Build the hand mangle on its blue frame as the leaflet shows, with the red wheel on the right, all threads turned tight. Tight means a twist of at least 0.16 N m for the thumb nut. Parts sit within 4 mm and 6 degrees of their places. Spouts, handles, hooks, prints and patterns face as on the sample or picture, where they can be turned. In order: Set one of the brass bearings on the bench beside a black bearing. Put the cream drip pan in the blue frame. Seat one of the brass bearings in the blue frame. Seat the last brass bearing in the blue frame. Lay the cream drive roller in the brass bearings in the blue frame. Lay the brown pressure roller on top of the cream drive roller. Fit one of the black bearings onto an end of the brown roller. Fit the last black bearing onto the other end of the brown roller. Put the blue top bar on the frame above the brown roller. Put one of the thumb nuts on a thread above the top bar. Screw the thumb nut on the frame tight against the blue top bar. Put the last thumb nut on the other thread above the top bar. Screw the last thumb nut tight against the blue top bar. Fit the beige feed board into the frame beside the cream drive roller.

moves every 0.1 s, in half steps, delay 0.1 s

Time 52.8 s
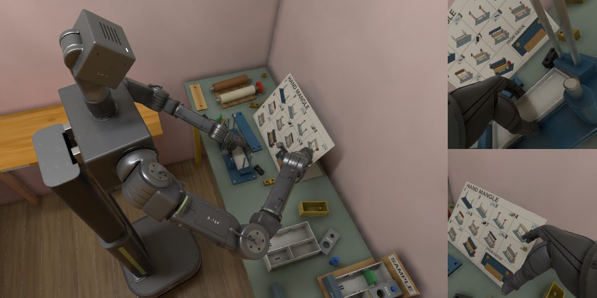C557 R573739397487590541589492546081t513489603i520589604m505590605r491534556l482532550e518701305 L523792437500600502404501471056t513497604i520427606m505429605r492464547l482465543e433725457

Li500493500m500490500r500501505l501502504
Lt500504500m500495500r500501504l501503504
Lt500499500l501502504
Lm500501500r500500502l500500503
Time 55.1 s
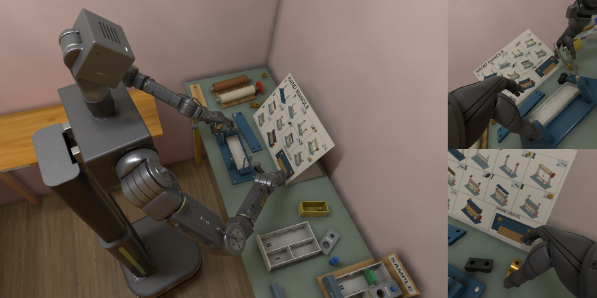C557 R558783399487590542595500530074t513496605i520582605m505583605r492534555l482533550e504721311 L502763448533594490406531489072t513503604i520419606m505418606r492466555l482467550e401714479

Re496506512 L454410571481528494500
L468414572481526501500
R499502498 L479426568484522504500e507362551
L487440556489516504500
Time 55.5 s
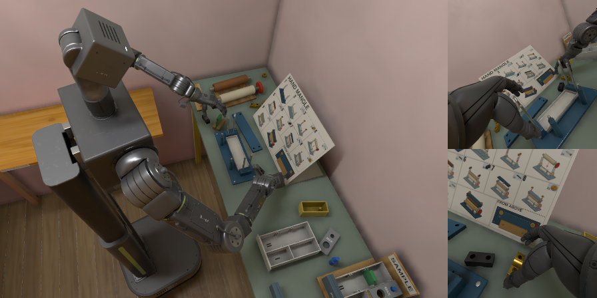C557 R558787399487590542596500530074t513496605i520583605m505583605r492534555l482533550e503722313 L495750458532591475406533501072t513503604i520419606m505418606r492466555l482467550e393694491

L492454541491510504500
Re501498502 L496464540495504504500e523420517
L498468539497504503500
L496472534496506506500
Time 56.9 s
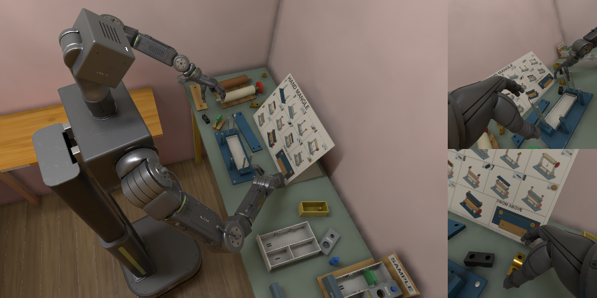C557 R558787399487590542596500530074t513496605i520583605m505583605r492534555l482533550e503722313 L493739469525590466405530508072t513503604i520419606m505418606r492466555l482467550e393677496

R500500496 L500498496
hold
hold
R499498498 L499498496
hold
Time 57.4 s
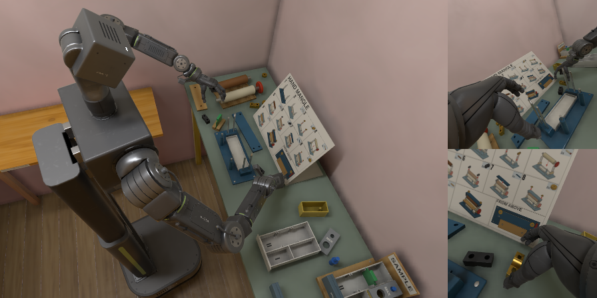C557 R558788398487590542596500530074t513496605i520583605m505583605r492534555l482533550e503722313 L494739469525590466405530508072t513503604i520419606m505418606r492466555l482467550e393677496

hold
R497500499t500499500i500499500
R497512499t500504500i500495500m500495500
R497524497i500495500
R496534495500502500500i500495500
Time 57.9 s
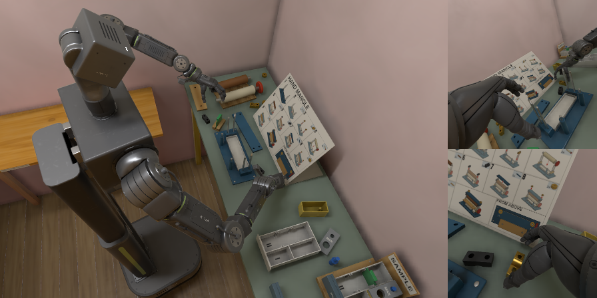C557 R558788399487590542596500530073t513496605i520581605m505582605r492534555l482533550e503722313 L494739469525590466405530508072t513503604i520419606m505418606r492466555l482467550e393676496

R496536495t500503500i500495500m500495500
R495528498t500503500i500495500m500495500
Ri500495500m500495500
Rt500503500i500495500m500495500
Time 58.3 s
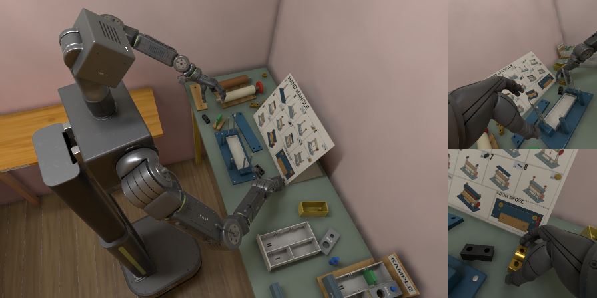C557 R558794398487590542596500529060t513502605i520574605m505575605r492534555l482533550e502724316 L494739469525590466405530508072t513503604i520419606m505418606r492466555l482467550e393676496

Rt500503500i500495500m500495500
Ri500495500m500495500
Rt500503500i500495500m500495500
Ri500501500m500495500
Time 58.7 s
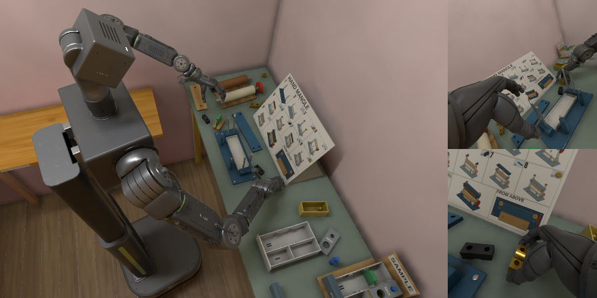C557 R558794398488590542596500529052t513504605i520569605m505570605r492534555l482533550e502724316 L494739469525590466405530508072t513503604i520419606m505418606r492466555l482467550e393676496

Rt500503500i500502500m500495500
Rt500500499i500502500m500495500
Rt500507500i500494500m500496499l500500499
Rt500517499i499489499m500493498r500500497l500500498
Rt501526497i499486498m500490497
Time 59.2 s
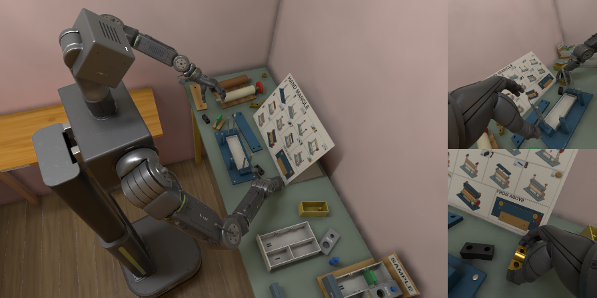C557 R558794398488590542596500529049t513505604i520568605m505565606r492534555l482533550e502724316 L494739469525590466405530508072t513503604i520419606m505418606r492466555l482467550e393676496

Ri499490498m500489497l501500498
Rt502525496i499487498m500487496r500500498l501501498
Rr500500498
Rr500500498l500500498
Rr500500498l500500498
hold
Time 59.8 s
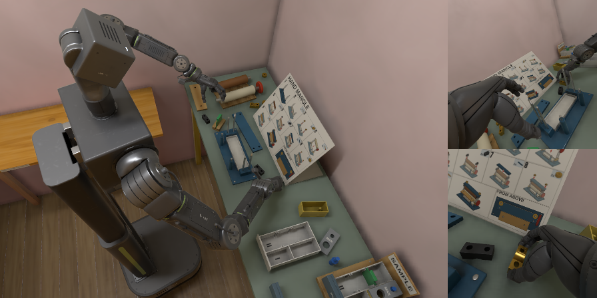C557 R558794398488590542596500529045t513508605i520565605m505565605r492534551l482534546e502724316 L494739469525590466405530508072t513503604i520419606m505418606r492466555l482467550e393676496

R499496498r500500498l500500498
R499492498
R499482498
R497468499r500501499l500501499
R493450498
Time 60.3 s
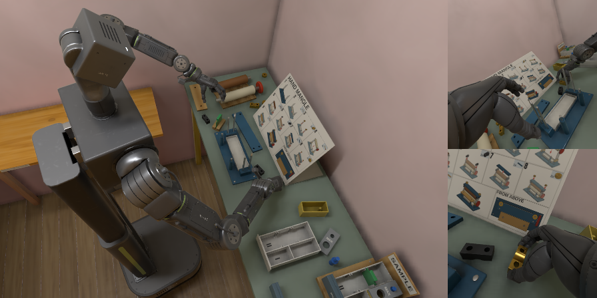C557 R558794398488590542596500529045t513508605i520565605m505565605r492534549l482534544e502724316 L494739469525590466405530508072t513503604i520419606m505418606r492466555l482467550e393676496

R488428502502502499500
R481406505501502497500
R471386509r500501499l500501499
R463374514502500495500
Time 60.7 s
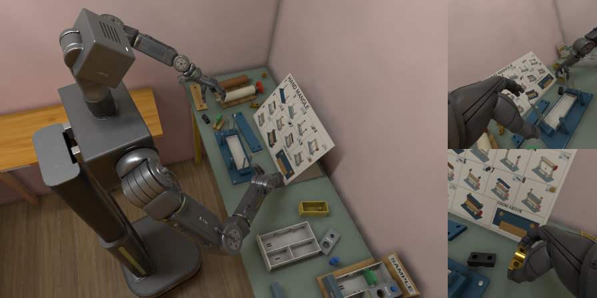C557 R556784399488590542596499528045t513508605i520565605m505565605r492535548l482535543e502723311 L494739469525590466405530508072t513503604i520419606m505418606r492466555l482467550e393676496

R453368518e513478472
R446368521
R435376527500498500500
R426392530499496503500
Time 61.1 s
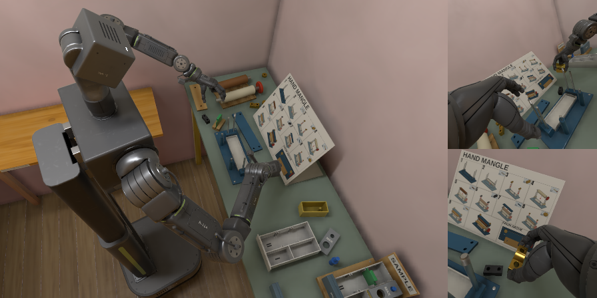C557 R550764402491590543596497528045t513508605i520565605m505565605r492536547l481536542e503720306 L494738469525590466405530508072t513503604i520419606m505418606r492466555l482467550e393676496

R423418534500496504500
R425442533500496504500
R433468528500496504500
R447484523
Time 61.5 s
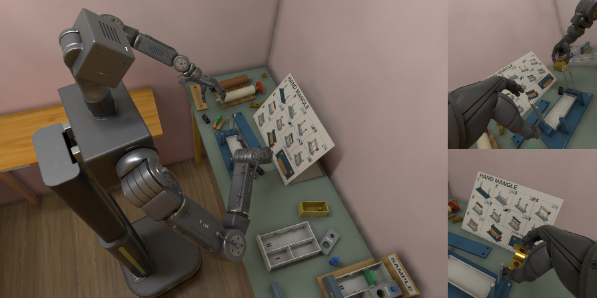C557 R539749407489590542596498529045t513508605i520565605m505565605r492536547l481536542e504719307 L494739469525590466405530508072t513503604i520419606m505418606r492466555l482467550e393676496

R464498514499498503500
R479504508
R490504502
R496502500501500502500
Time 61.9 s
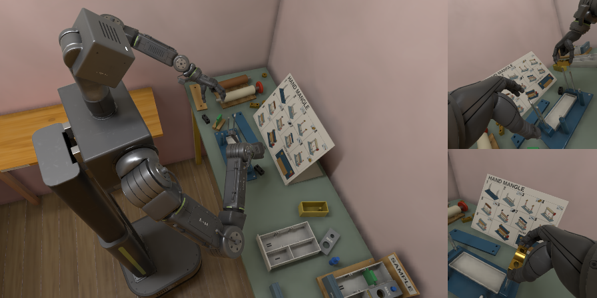C557 R532748410487590541595500530045t513508605i520565605m505565605r492536547l481536542e503721310 L493739469525590466405530508072t513503604i520419606m505418606r492466555l482467550e393676496

hold
hold
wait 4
R499502496
R499506496
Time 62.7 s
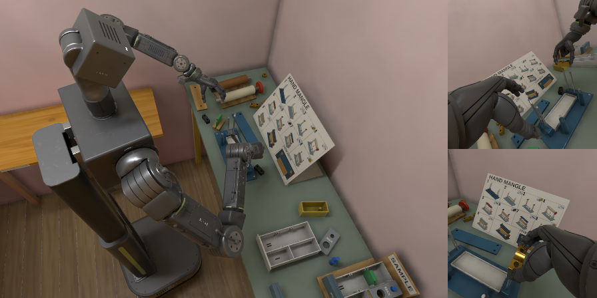C557 R532749410486590541595501530045t513508605i520565605m505565605r492536547l481536542e503722310 L494739469525590466405530508072t513503604i520419606m505418606r492466555l482467550e393676496

R499510496
R499510496
R499512498
R499512498
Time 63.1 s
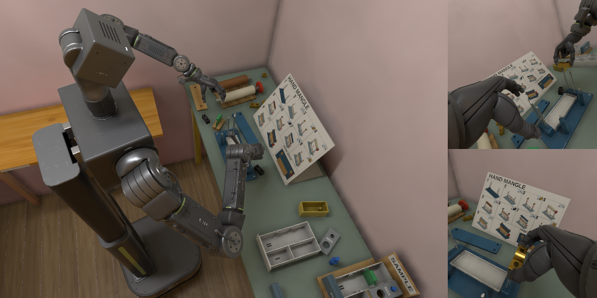C557 R532750410486590541595501530045t513508605i520565605m505565605r492536547l481536542e503722310 L494739469525590466405530508072t513503604i520419606m505418606r492466555l482467550e393676496

R499512498e500500500
R499512496e502500499
R499512496
R499512496
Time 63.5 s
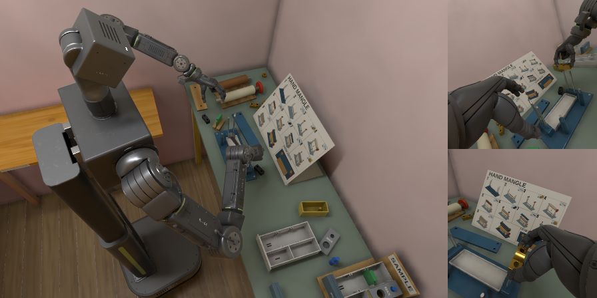C557 R532752410486590541595501530045t513508605i520565605m505565605r492536547l481536542e502722310 L494739469525590466405530508072t513503604i520419606m505418606r492466555l482467550e393676496

R499512498
R499512498
R499512498
R499512496
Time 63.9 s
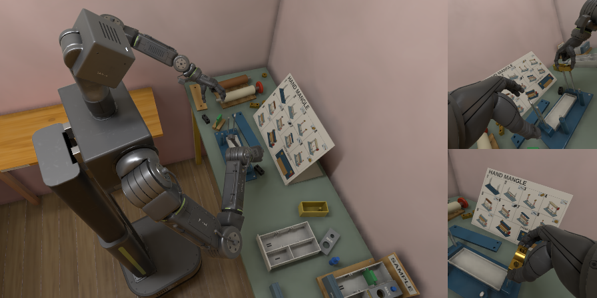C557 R532754410486590541595501530045t513508605i520565605m505565605r492536547l481536542e502723310 L494739469525590466405530508072t513503604i520419606m505418606r492466555l482467550e393677496

R497510497
R497508497
hold
R499500498
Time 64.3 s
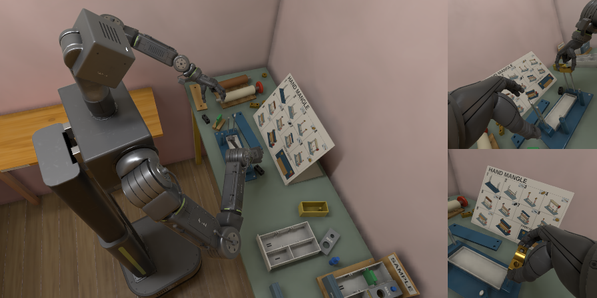C557 R531757410486590541595501530045t513508605i520565605m505565605r492536547l481536542e501723310 L494739469525590466405530508072t513503604i520419606m505418606r492466555l482467550e393677496

hold
hold
R499508498
R499520496
R499540496
